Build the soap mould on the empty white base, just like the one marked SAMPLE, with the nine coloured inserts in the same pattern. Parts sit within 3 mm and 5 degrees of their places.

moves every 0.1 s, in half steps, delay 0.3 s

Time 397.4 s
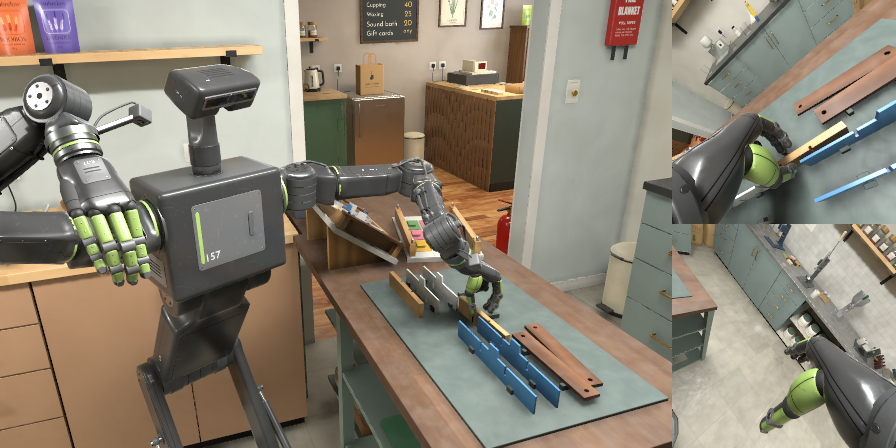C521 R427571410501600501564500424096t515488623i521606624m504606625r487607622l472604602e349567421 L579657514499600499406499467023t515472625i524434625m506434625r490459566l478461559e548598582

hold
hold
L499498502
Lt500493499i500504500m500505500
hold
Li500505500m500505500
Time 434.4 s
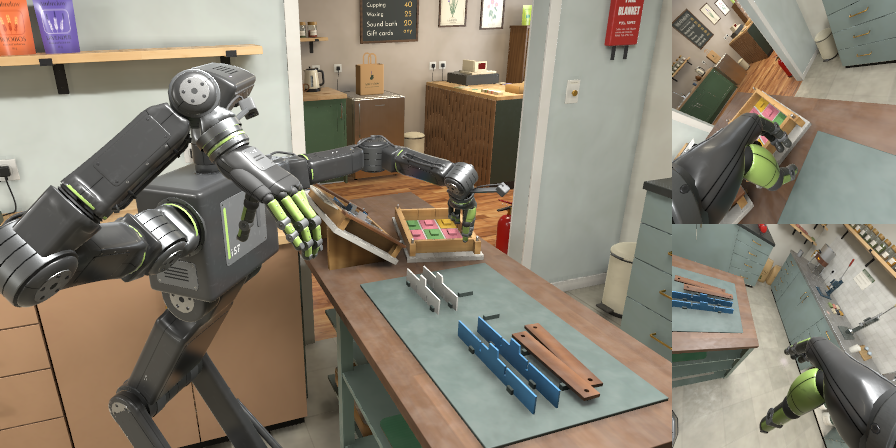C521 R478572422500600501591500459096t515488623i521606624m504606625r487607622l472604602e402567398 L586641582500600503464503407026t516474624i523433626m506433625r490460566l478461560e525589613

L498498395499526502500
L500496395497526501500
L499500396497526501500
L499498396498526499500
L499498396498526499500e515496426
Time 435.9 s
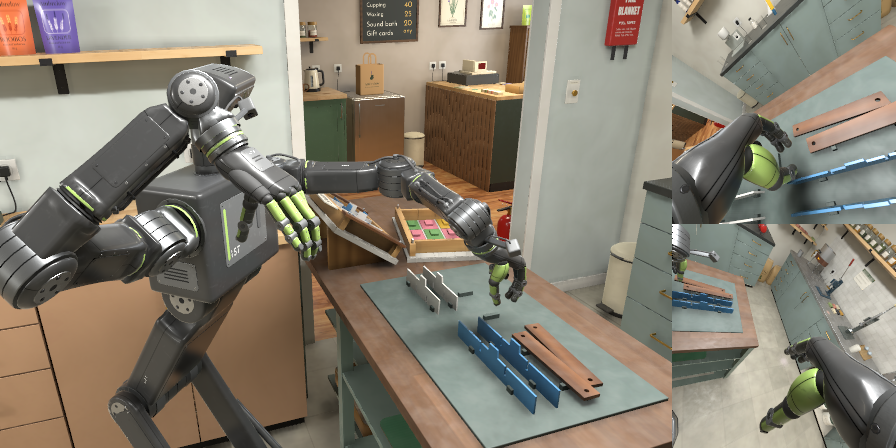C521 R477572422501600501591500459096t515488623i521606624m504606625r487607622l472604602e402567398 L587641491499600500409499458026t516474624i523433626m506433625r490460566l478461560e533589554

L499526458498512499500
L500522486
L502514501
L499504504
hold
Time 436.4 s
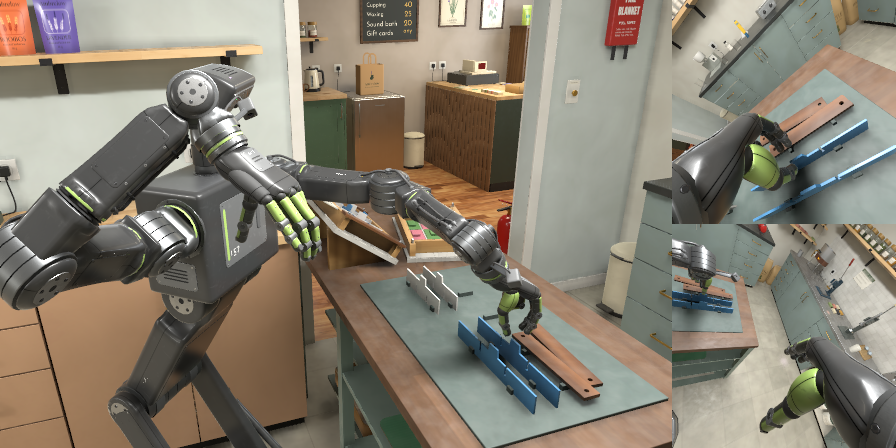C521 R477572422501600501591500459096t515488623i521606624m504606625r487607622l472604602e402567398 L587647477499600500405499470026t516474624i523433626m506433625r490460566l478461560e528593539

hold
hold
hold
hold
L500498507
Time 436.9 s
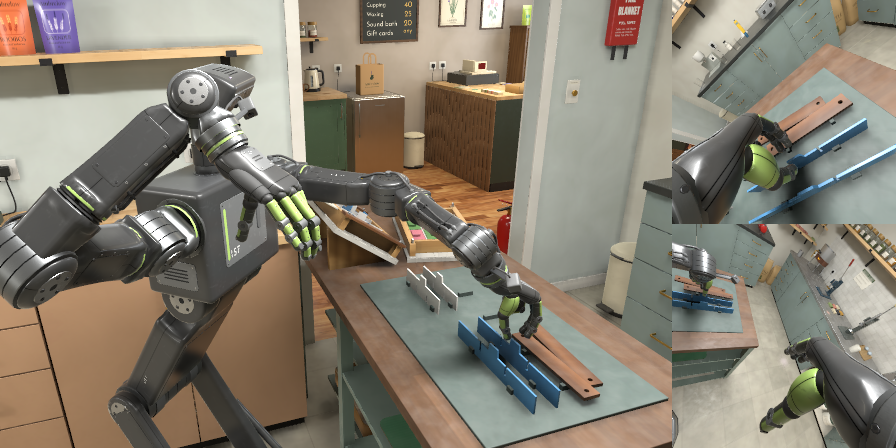C521 R477572422501600501591500459096t515488623i521606624m504606625r487607622l472604602e402567398 L587648477499600500405499470026t516474624i523433626m506433625r490460566l478461560e527593539

hold
hold
hold
L499506502t500497499i500503499m500501499
L501514503t500487497i500508498m500506498r500500498l500500499
L501522506t500497500i500502500m500501500r500501500l501500500
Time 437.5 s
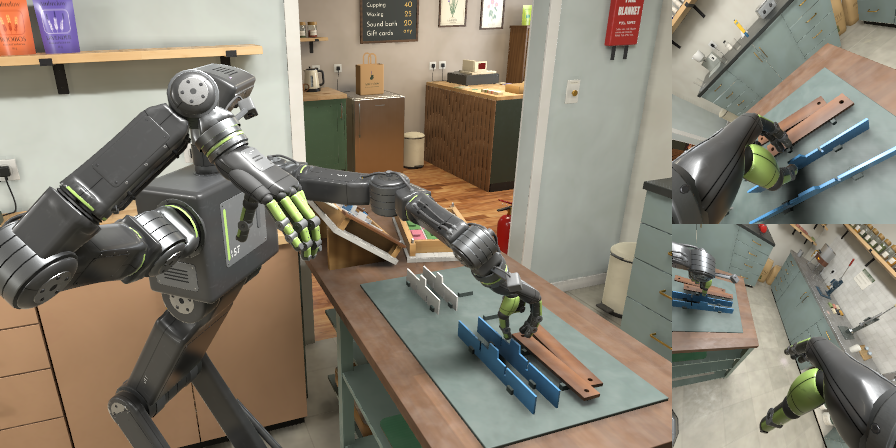C521 R477572422501600501591500459096t515488623i521606624m504606625r487607622l472604602e402567398 L587648477499600500405499470026t516474624i523433626m506433625r490460566l478461560e528593539

L501528506t501489497i499505498m499505498r500500499l501500499
L501526506t499503502i500500501m500501501r500500501l500500501
L498518503t500495499i500503500m500503500r500499499l500500499
Lt499505502i501498501m500500502r500500501l500500501
L498500503
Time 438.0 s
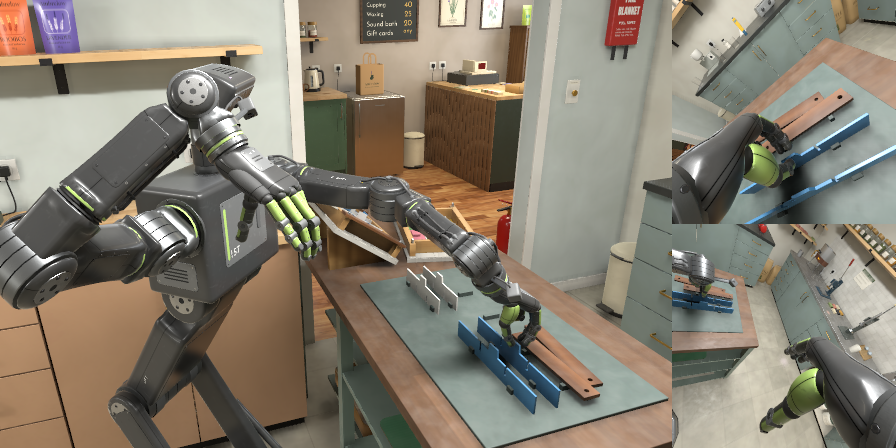C521 R477572422501600501591500459096t515488623i521606624m504606625r487607622l472604602e402567398 L588655478499600500405499470010t516464622i523439624m506438624r490460565l479461559e527597539

hold
hold
Lt500495500i500504500m500505500
hold
L498498503t500495500i500505500m500506500
Lt500495500i500505500m500506500
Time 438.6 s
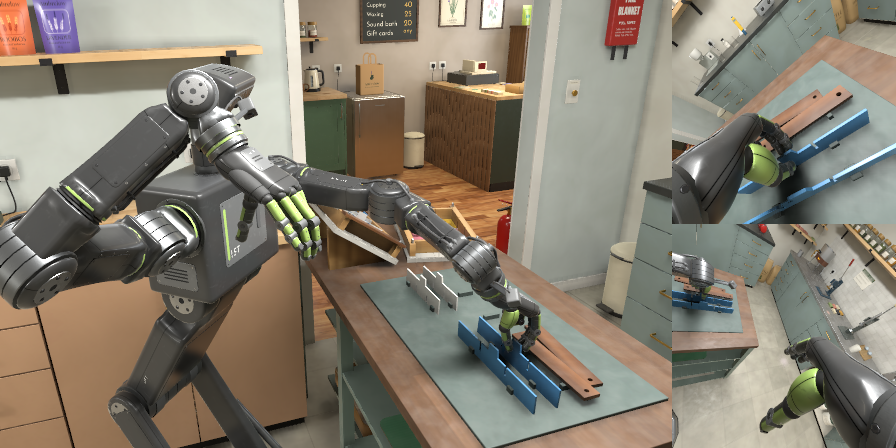C521 R477572422501600501591500459096t515488623i521606624m504606625r487607622l472604602e402567398 L588656478499600499405499470015t515468624i524437625m506438626r490460566l479461560e527598539

Lt500496500i500505500m500506500
Li500505500m500503499
Lt500500499i500505500m500500499
Lt501490497i499503499m500505498r500500499l500500499
Lt502482494i498505497m500509496r500500497l500500497
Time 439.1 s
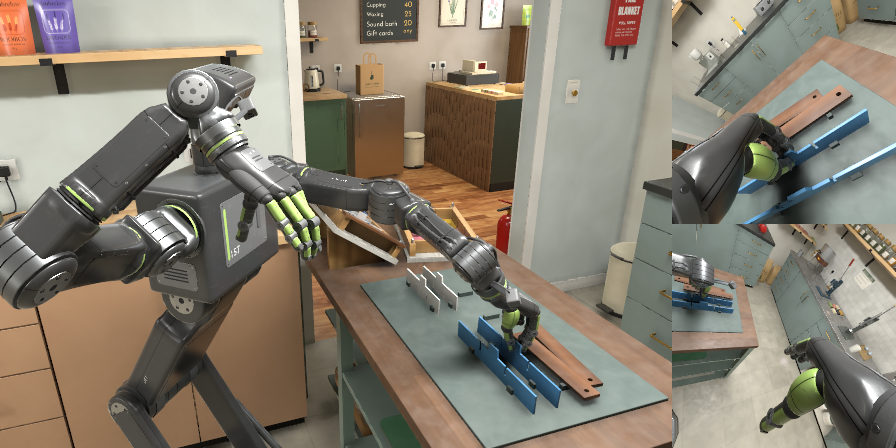C521 R477572422501600501591500459096t515488623i521606624m504606625r487607622l472604602e402567398 L587656478499600499405499470002t515462625i524445625m506446626r490460566l479461560e527598539

Lt503475490i497508495m499511494l501500497
Lt502478491i498509496m499512494r500500497
L498490503i498510496r500500497l501499498
L498480503r500500497l500500498
L499468502m497512494r500500497l500500498
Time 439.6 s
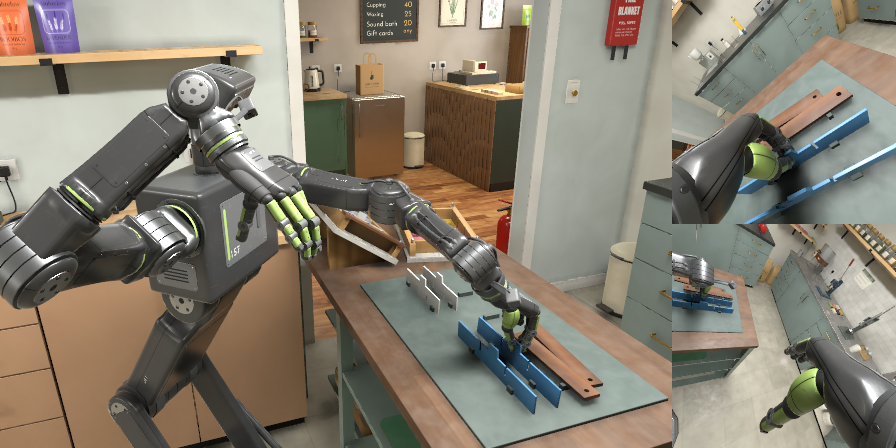C521 R477572422501600501591500459096t515488623i521606624m504606625r487607622l472604602e402567398 L587656478499600500405499470000t515460624i523446625m507446626r490460563l479461557e527598539

L499460502i498509496r500500497l500500498
L498464503
L498476503r500499498l500499498
L498486503
hold
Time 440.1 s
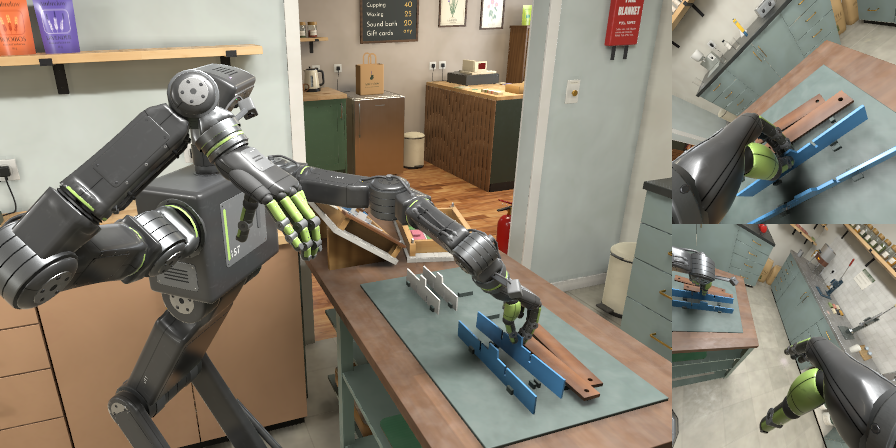C521 R477572422501600501591500459096t515488623i521606624m504606625r487607622l472604602e402567398 L587649477499600499405499470000t515460624i524446625m506447626r490460559l479460554e528594539

Lr499499499l500499498
hold
hold
L498484506r500499499
L498470513500502500500
L498458539
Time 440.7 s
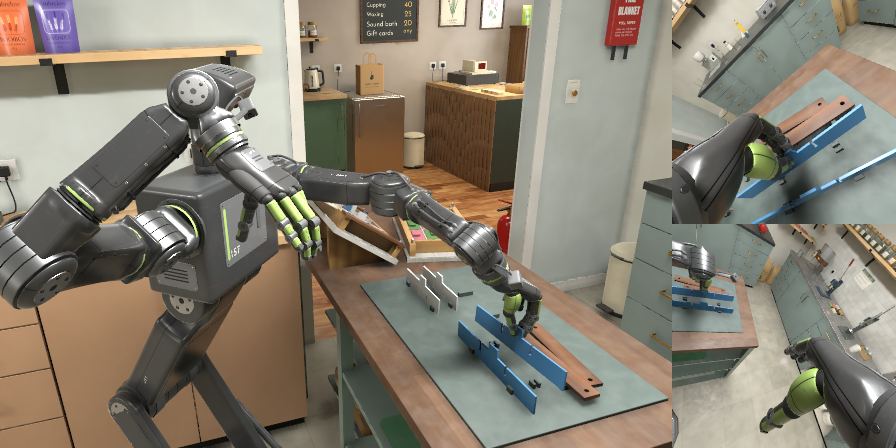C521 R477572422501600501591500459096t515488623i521606624m504606625r487607622l472604602e402567398 L587647478499600500405499470000t515460624i524446625m506447626r490459557l478458551e528593539

L498454568500504500500e528466574
L500460591501504498500
L496472603502506501500
L496480608502506501500
L496488608500506500500
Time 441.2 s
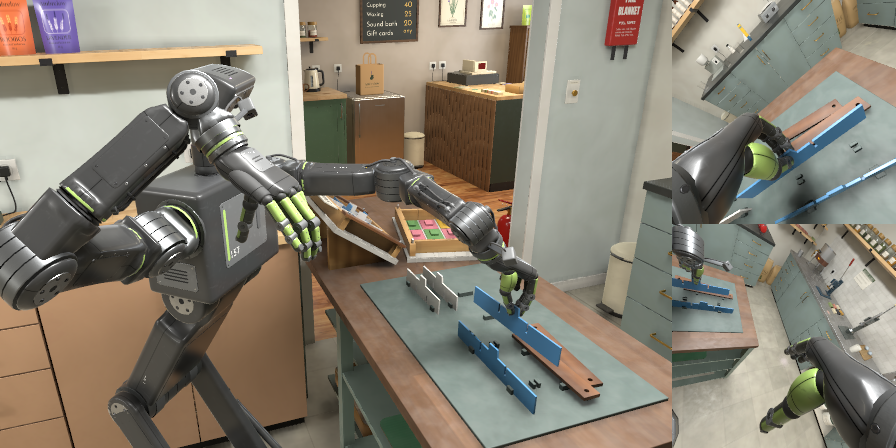C521 R477572422501600501591500459096t515488623i521606624m504606625r487607622l472604602e402567398 L587638490500600500404500472000t515460624i524446625m506447626r490458556l478458551e533587555

L496494608500506500500e497494609
L496496608503506499500e490494602
L497496609503506499500e484498597
L497498609502506501500e476504597
L496498608502506501500e471502591
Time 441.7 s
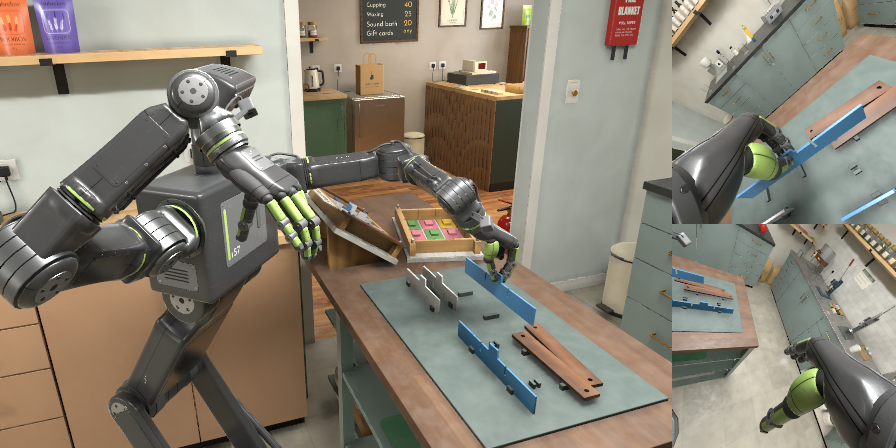C521 R477571422501600501591500459096t515488623i521606624m504606625r487607622l472604602e402567398 L586635519501600501402502478000t515460624i524446625m506447626r490458556l478458551e534585586

L496496608502506501500
L497498606501506498500
L497498606501504498500
L496498608502504501500
L496496608502506501500
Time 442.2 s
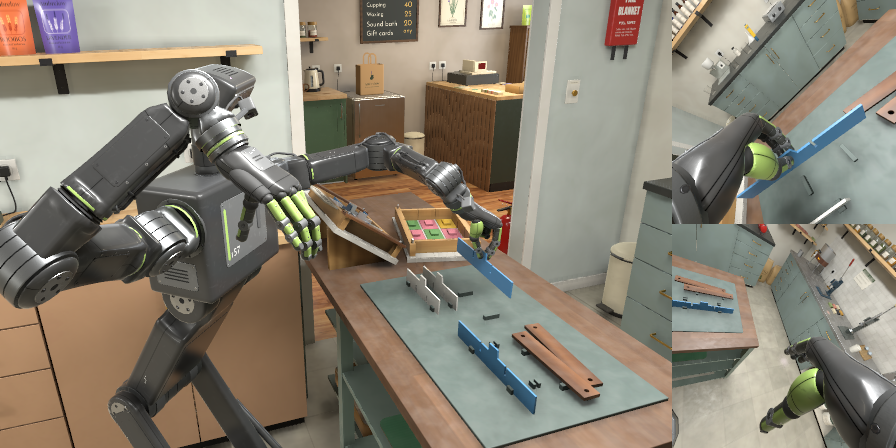C521 R477571422501600501591500459096t515488623i521606624m504606625r487607622l472604602e402567398 L586635549502600502401502484000t515460624i524446625m506447626r490458556l478458551e524586613

L494498607503506499500
L495498605501506498500
L495498605501506498500
L494498607501506498500
L494498607503504499500
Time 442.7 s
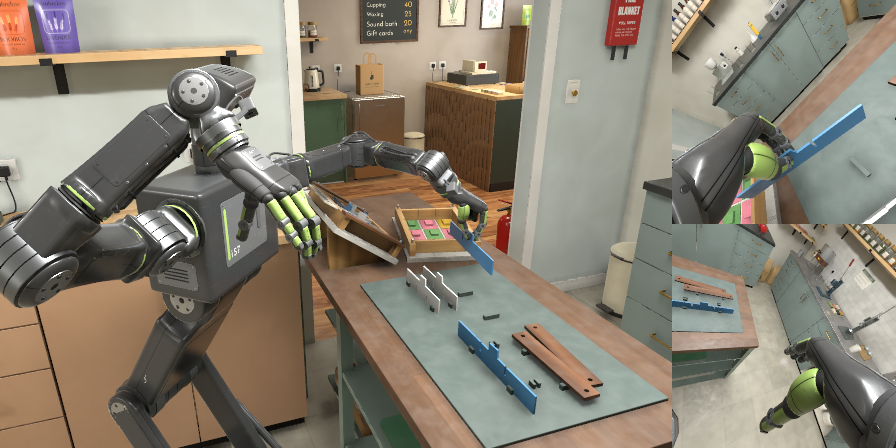C521 R477571422501600501591500459096t515488623i521606624m504606625r487607622l472604602e402567398 L585635578503600504401503489000t515460624i524446625m506447626r490458556l478458551e509590632

L496496608503504499500
L495496605501506498500t501479491r500499500
L495498605501506498500
L495498605501506498500
L495498605500506500500
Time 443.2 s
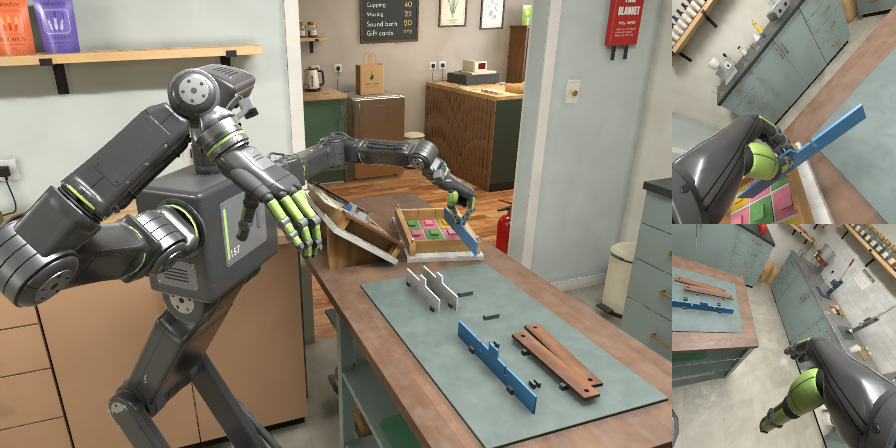C521 R477571422501600501591500459096t515488623i521606624m504606625r487607622l472604602e402567398 L584635607504600505400504494000t515460624i524446625m506447626r490458556l478458551e492593644

L492500605501506498500
Re500500500 L494502604501506498500e475512509
L495504598503504499500
L497508584503504499500
L493512560503504499500
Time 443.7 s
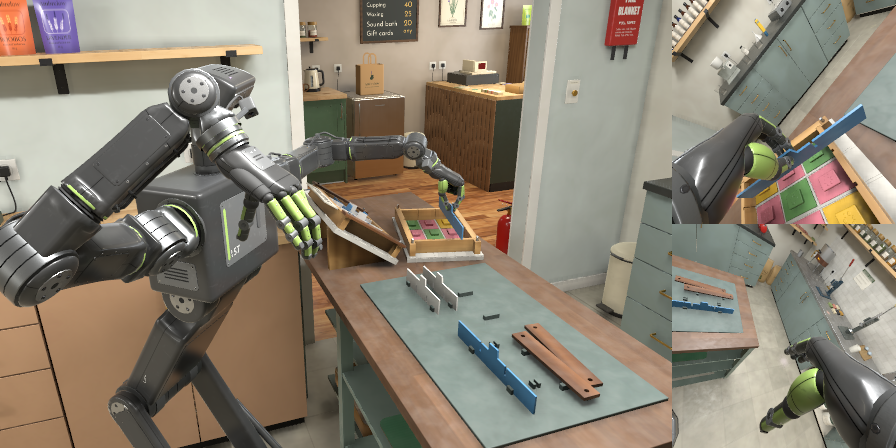C521 R477571422501600501591500459096t515488623i521606624m504606625r487607622l472604602e402567398 L584635639505600505400505501000t515460624i524446625m506447626r490457556l478458551e482594648

L497510534
L498504513
hold
hold
hold
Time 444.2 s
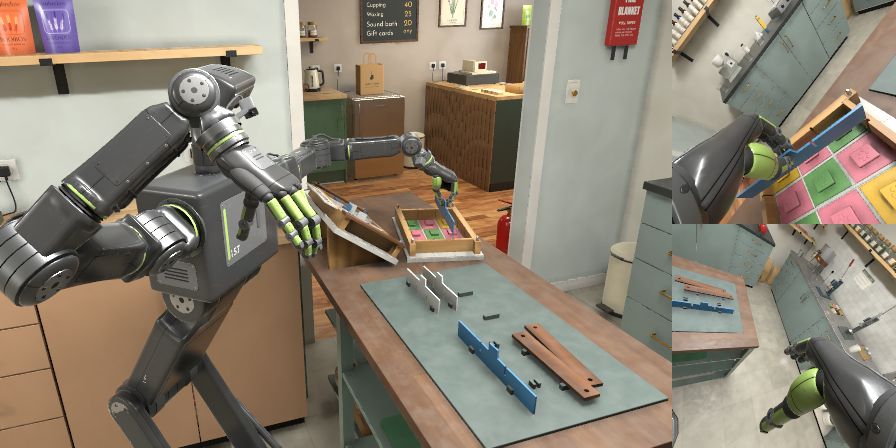C521 R477571423501600501591500459096t515488623i521606624m504606625r487607622l472604602e402567398 L583638651506600506400506503000t515460624i524446625m506447626r490457556l478458551e481595648

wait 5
L497496493
hold
L496496495
hold
hold
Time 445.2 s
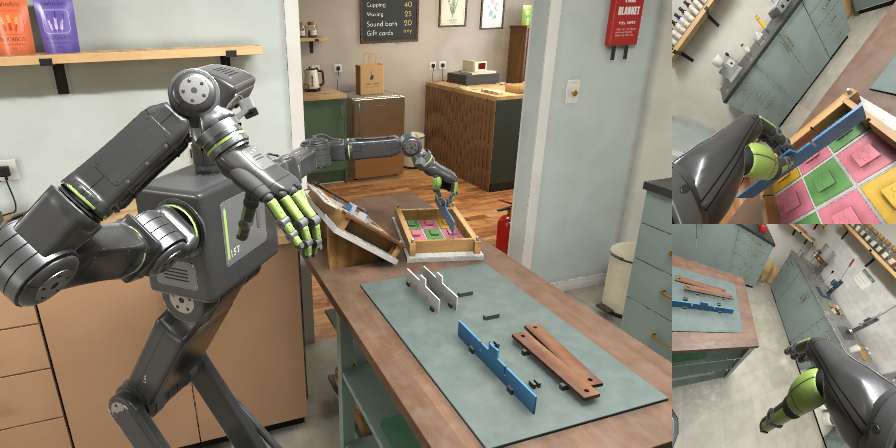C521 R477571423501600501591500459096t515488623i521606624m504606625r487607622l472604602e402567398 L583638651506600506400506503000t515460624i524446625m506447626r490457556l478458551e481595648

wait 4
L498500499
L498504499498500499500
L498508499
L498508499t500479491
L497508498
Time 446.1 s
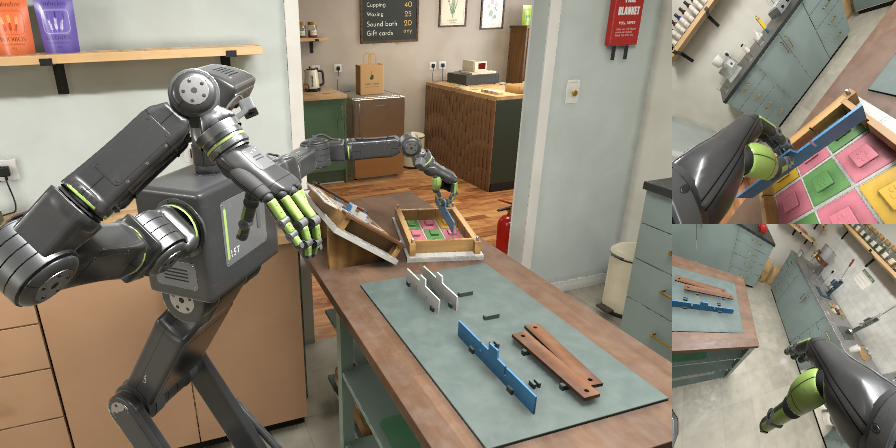C521 R477571423501600501591500459096t515488623i521606624m504606625r487607622l472604602e402567398 L583639650506600506400506503000t515460624i524446625m506447626r490457556l478458551e481595649

L497508498
L497506498
L498506499
L498506499
L498504496
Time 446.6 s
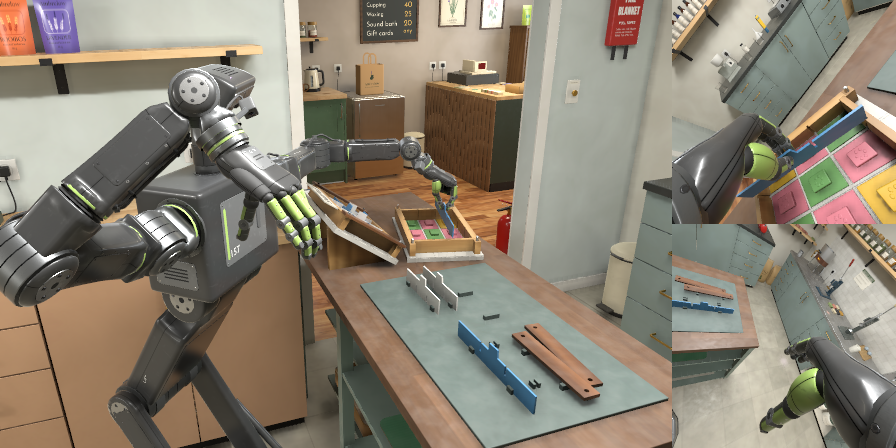C521 R477571423501600501591500459096t515488623i521606624m504606625r487607622l472604602e402567398 L583642650506600505400506502000t515460624i524446625m506447626r490457556l478458551e480595649

hold
L498498496
L498500496
L498502496498500499500
L498502499496500499500
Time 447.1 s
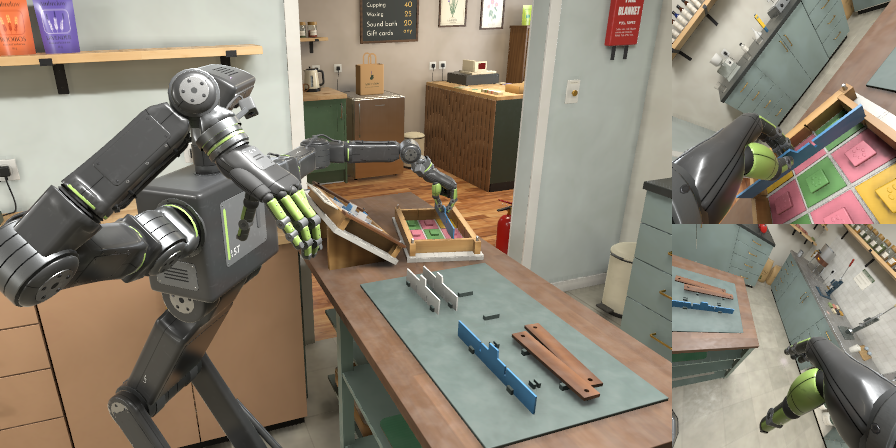C521 R477571423501600501591500459096t515488623i521606624m504606625r487607622l472604602e402567398 L583644650506600505400506502000t515460624i524446625m506447626r490457556l478458551e480595649

L499504502496500499500
L499504502496500499500
L497502501
hold
hold
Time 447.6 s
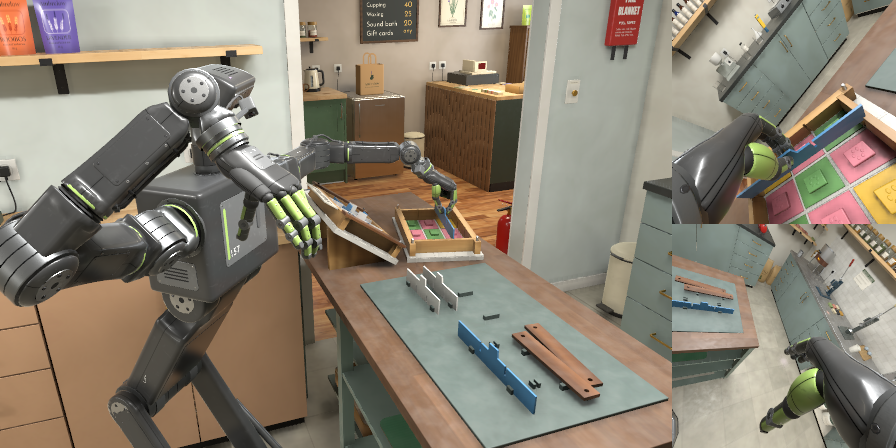C521 R477571423501600501591500459096t515488623i521606624m504606625r487607622l472604602e402567398 L583645650506600502400506502000t515460624i524446625m506447626r490457556l478458551e481595649

hold
L498508499
L498520499
L498524499
L497524501
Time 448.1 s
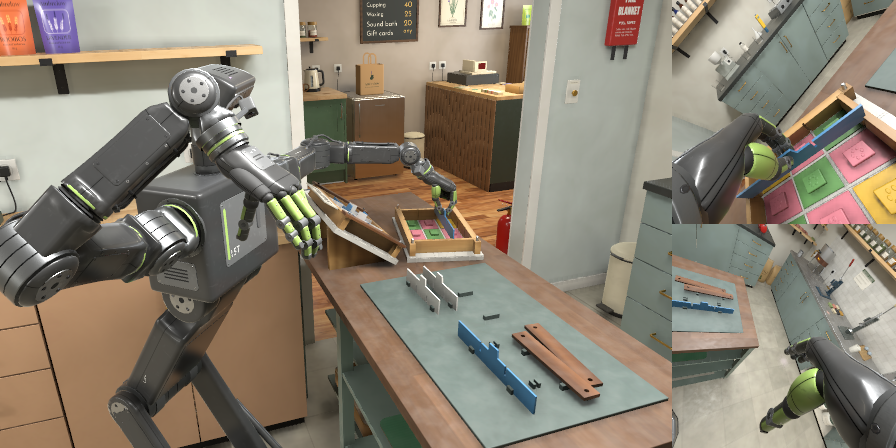C521 R477571423501600501591500459096t515488623i521606624m504606625r487607622l472604602e402567398 L583646650507600502400507502000t515460624i524446625m506447626r490457556l478458551e481595649

L497520498
L497512498
L498504499
hold
hold
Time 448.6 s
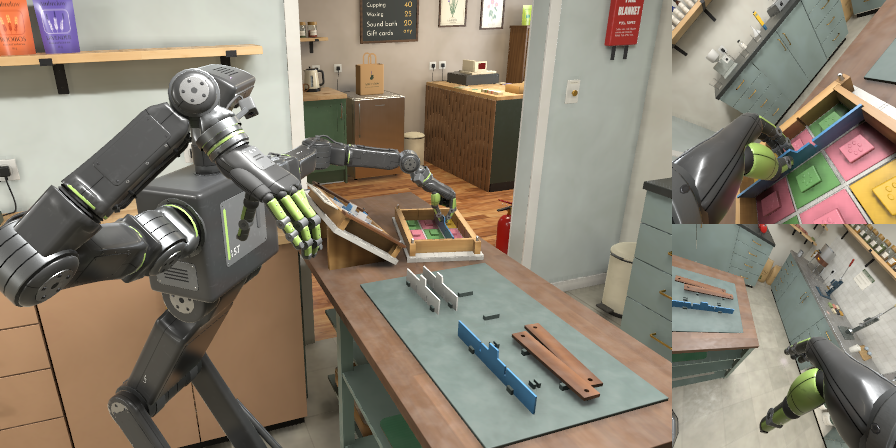C521 R477571423501600501591500459096t515488623i521606624m504606625r487607622l472604602e402567398 L583653650506600502400506502000t515460624i524446625m506447626r490457556l478458551e481595648

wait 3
L497500501
hold
hold
Lt500489496i499505498m500506497
Lt500501500i500501500m500501500
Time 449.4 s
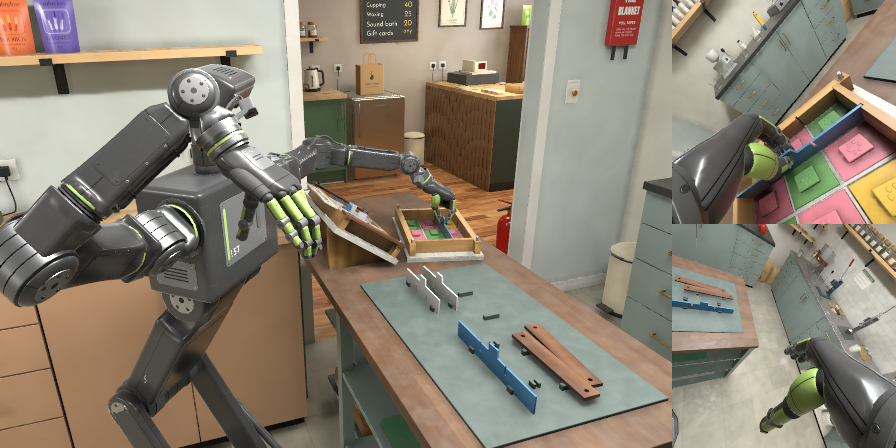C521 R477571422501600501591500459096t515488623i521606624m504606625r487607622l472604602e402567398 L583653651507600502400507502000t515460624i524446625m506447626r490457556l478458551e481595648

Lt500502500i500498500m500498500
Lt500504500i500496500m500496500
L498500499t500509500i500489501m500487500r500501502l500501501
Lt500509500i500490500m500489499r500502504l501502505
Lt500506500i500495500m500494499r500501503l500501504
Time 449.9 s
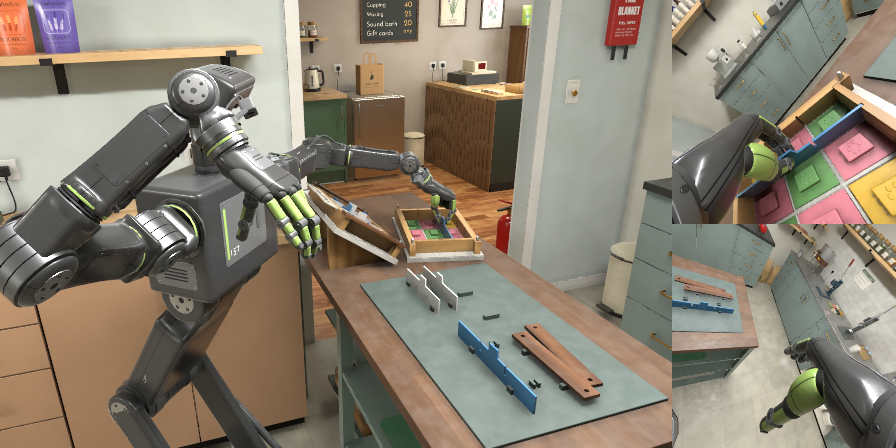C521 R477571422501600501591500459096t515488623i521606624m504606625r487607622l472604602e402567398 L583654651506600502400506502004t515463624i524444625m506445626r490457556l478458551e481595648

Lt500502500r500501506l501502504
Ll500501504
Lr500501505l501500504
Lr500500502
Lr500500502
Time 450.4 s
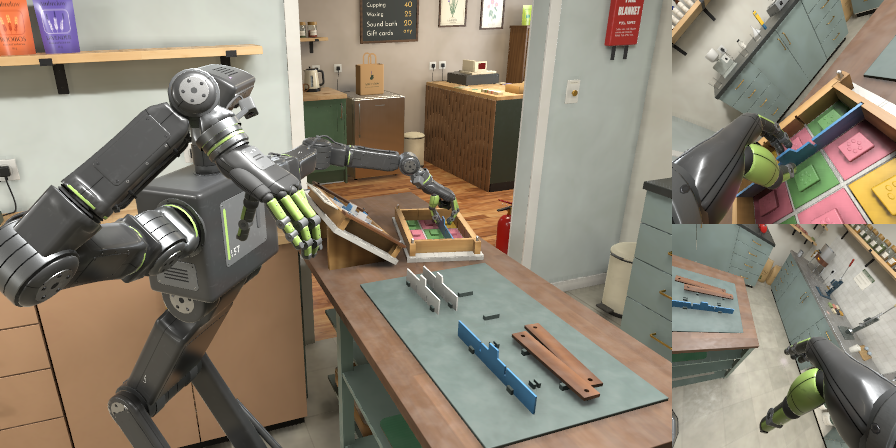C521 R477571422501600501591500459096t515488623i521606624m504606625r487607622l472604602e402567398 L583654651506600502400506502021t515471625i524435625m506435625r490460563l479461557e481595648

Ll500500501
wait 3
L498484496
L498468489
L497460465500498500500
L496458437500496500500
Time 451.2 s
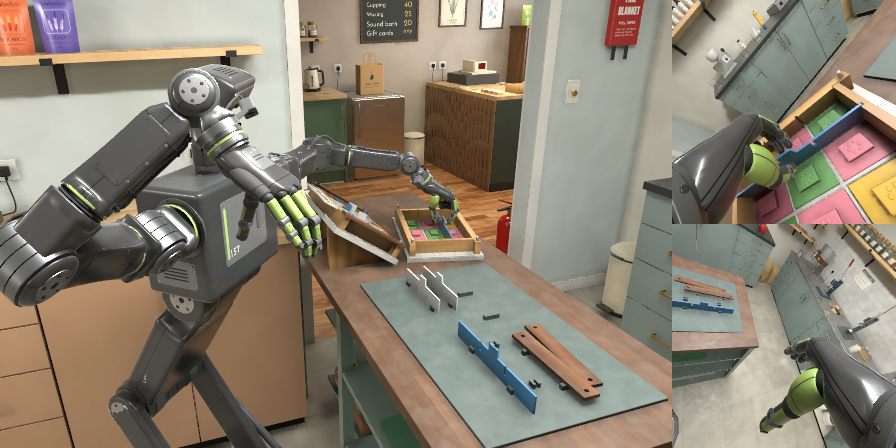C521 R477571423501600501591500459096t515488623i521606624m504606625r487607622l472604602e402567398 L583653651506600502400506502021t515471625i524435625m506435625r490460566l479461560e481595648

L494468412500496500500
L495480396499494502500
L496490390499494502500
L496494390499494502500
L494496390499494502500
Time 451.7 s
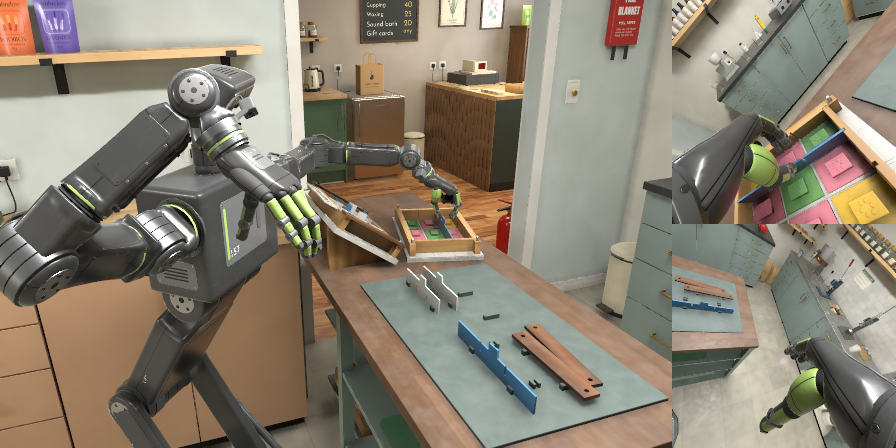C521 R477571422501600501591500459096t515488623i521606624m504606625r487607622l472604602e402567398 L582644632506600501400506498021t515471625i524435625m506435625r490460566l479461560e481594649

L495498389499494502500
L495498389499494502500
L494498390497494501500
Re500500500 L494498390e559490465
L494498390500496500500
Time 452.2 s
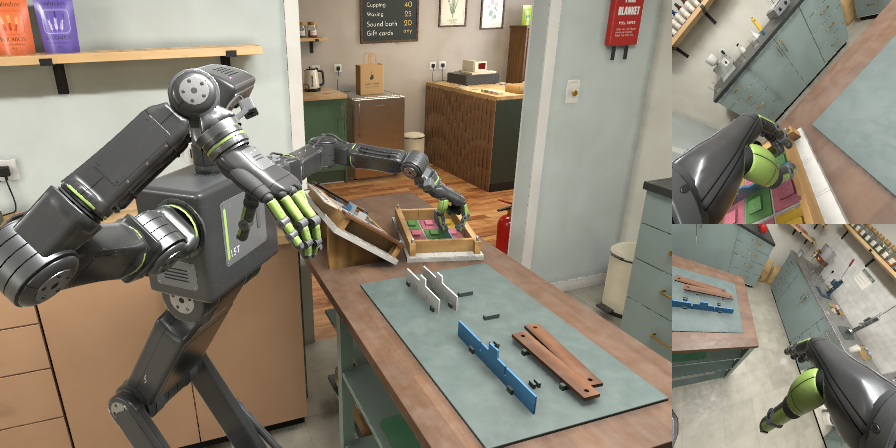C521 R477571422501600501591500459096t515488623i521606624m504606625r487607622l472604602e402567398 L581644605504600501400505493021t515471625i524435625m506435625r490460566l479461560e492593644

L494494390500494500500
L492500389499494502500
L494498390499494502500
L494498390499494502500
L494496390499494502500e564490422
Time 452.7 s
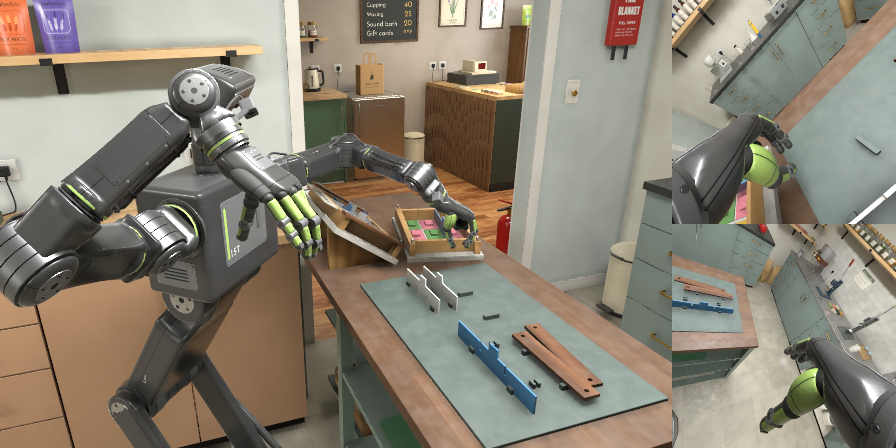C521 R477571422500600501591500459096t515488623i521606624m504606625r487607622l472604602e402567398 L580644575504600501401504488021t515471625i524435625m506435625r490460566l479461560e509591632

L493498392499494502500e559486414
L493498392499494502500e554488408
L493498392500494500500
L493496392500494500500
L493498392497496501500
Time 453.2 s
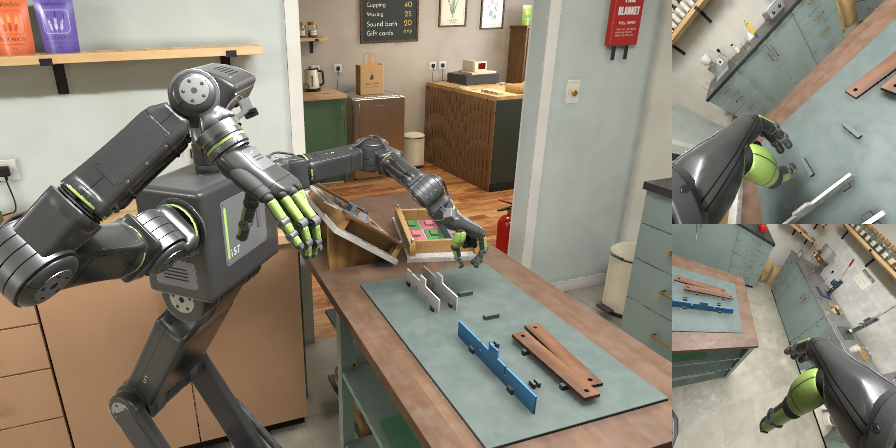C521 R477572422500600501591500459096t515488623i521606624m504606625r487607622l472604602e402567398 L578644545502600500402502482021t515471625i524435625m506435625r490460566l479461560e526588609

L493498392497496501500e525496394
L494498393499494502500
L493496395500494500500
L491500394498494499500
L494500393498494499500
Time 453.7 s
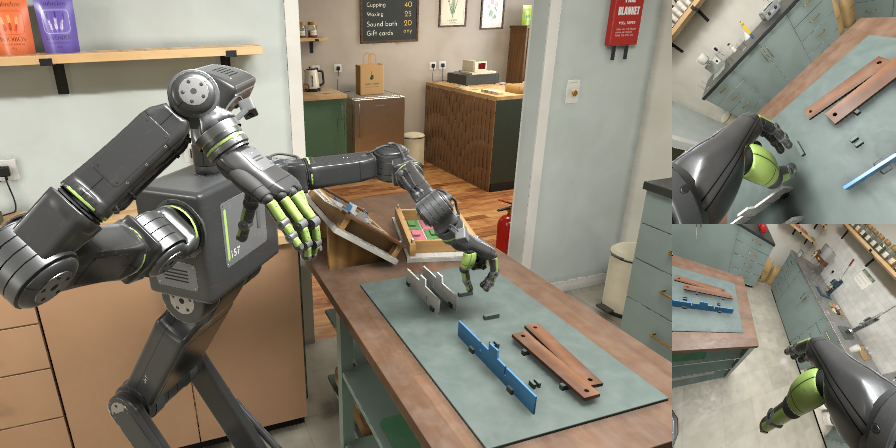C521 R477572422501600501591500459096t515488623i521606624m504606625r487607622l472604602e402567398 L577644514501600500403501477021t515471625i524435625m506435625r490460566l479461560e535588581

L495502396499496502500e483504385
L492504404499496502500
L493508416498496499500
L496514445498496499500
L499514473
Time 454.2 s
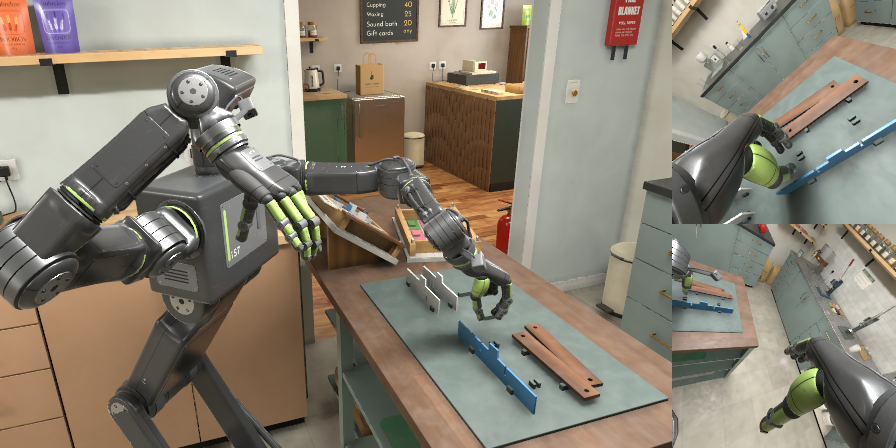C521 R477571422501600501591500459096t515488623i521606624m504606625r487607622l472604602e402567398 L576645484499600500404499472021t515471625i524435625m506435625r490460566l479461560e532590550

L500508493
hold
hold
hold
hold
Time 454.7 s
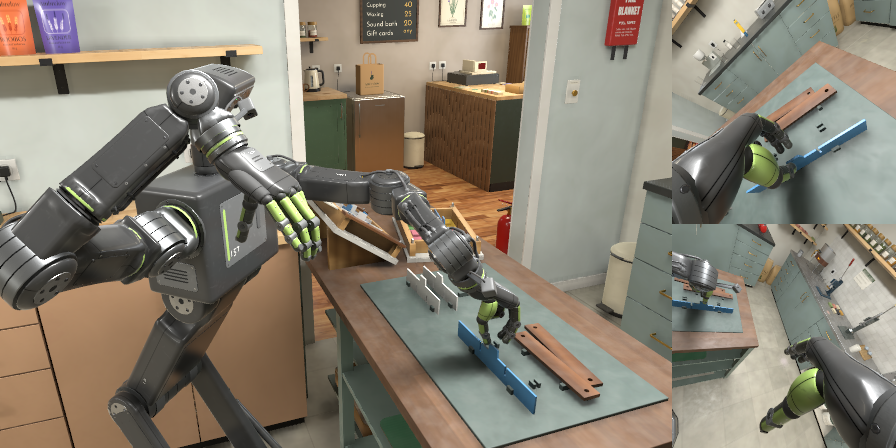C521 R477572422501600501591500459096t515488623i521606624m504606625r487607622l472604602e402567398 L575648473499600499405499470021t515471625i524435625m506435625r490460566l479461560e528593540

hold
hold
L500498507
hold
hold
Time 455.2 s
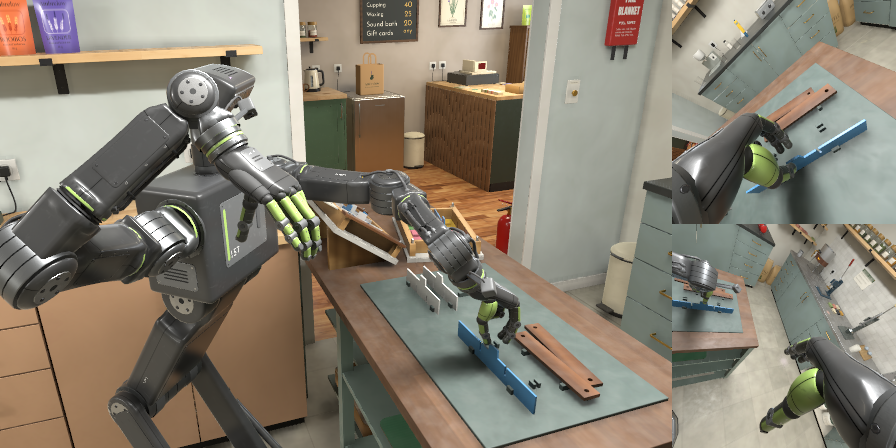C521 R477572422501600501591500459096t515488623i521606624m504606625r487607622l472604602e402567398 L575648473500600499405499470021t515471625i524435625m506435625r490460566l479461560e528593540

hold
L498504503t500499500
L499512504t501494499i500503500m500502500r500500499l500500499
L499522504t500498500i500502500r500500499l501500500
L498528506t500495498i500503499m500502499l500500499
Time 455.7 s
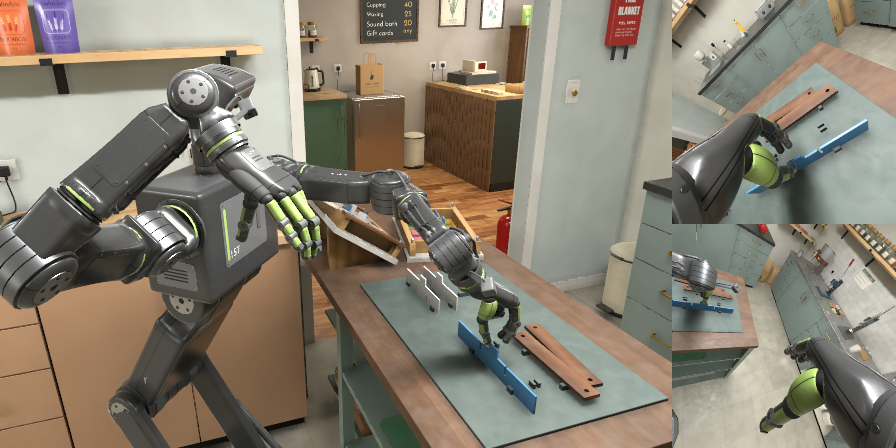C521 R477572422501600501591500459096t515488623i521606624m504606625r487607622l472604602e402567398 L575649473500600499405499470021t515471625i524435625m506435625r490460566l479461560e528593540

L499524504t500501500i500501500m500501500r500500501l500500501
L499518504
Li500499501
Li500499500
hold
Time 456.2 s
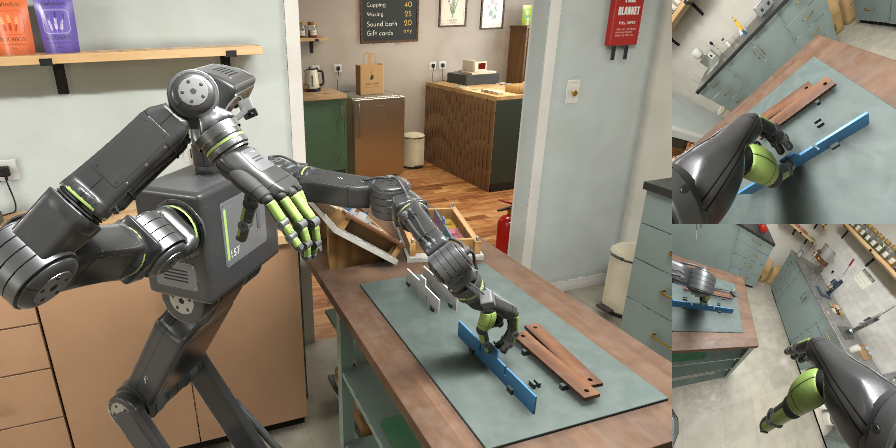C521 R477572422501600501591500459096t515488623i521606624m504606625r487607622l472604602e402567398 L575655474500600499405499470015t515468624i524438625m506437625r490460566l479461560e528597540

hold
Lt500496500i500505500m500504500
hold
Lt500496500i500505500m500505500
Lt500496500i500506500m500505500
Li500505500m500505500
Lt500497500i500506500m500505500
